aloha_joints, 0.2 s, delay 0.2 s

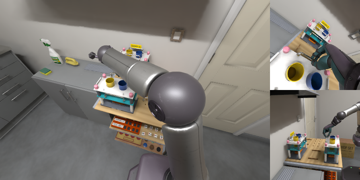R joints -56 29 -5 74 -33 56 66, 493 422 1077, 4 1 -100, 100 -1 3, 2, tips 15 38 124, 24 56 125, 6 56 125, -10 42 56, -22 42 51. Torso joints 633. Base. Camera 17 178 1517, 64 19 -75, 28 -96 0
[-0.971, 0.499, -0.088, 1.290, -0.581, 0.976, 1.160, 0.02, 0.015, 0.038, 0.124, 0.024, 0.056, 0.125, 0.006, 0.056, 0.125, -0.010, 0.042, 0.056, -0.022, 0.042, 0.051, 0.633, 0.000, 0.000, 0.000]

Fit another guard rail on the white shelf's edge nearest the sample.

[-0.973, 0.501, -0.091, 1.305, -0.586, 0.961, 1.171, 0.00, 0.016, 0.049, 0.121, 0.023, 0.050, 0.123, 0.005, 0.050, 0.122, -0.010, 0.042, 0.056, -0.022, 0.042, 0.051, 0.633, 0.000, 0.000, 0.000]
